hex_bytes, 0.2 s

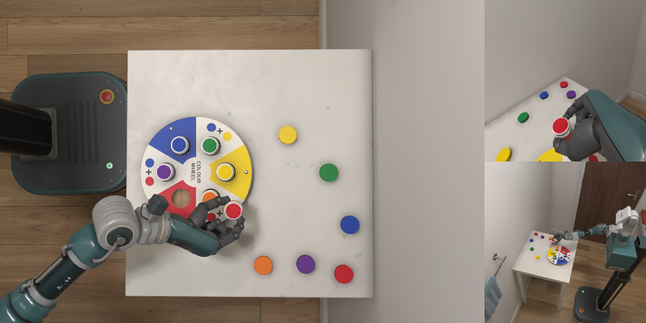R -43 946 -64, 61 65 46, 59 2 -81, 18, tips 15 23 124, 15 68 125, 7 44 64, -10 41 57, -22 41 52. Camera 1052, -3 100 3, 100 3 0

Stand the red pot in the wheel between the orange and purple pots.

7076907008AE7FF775F83800800800800800800800800800800800800800800800
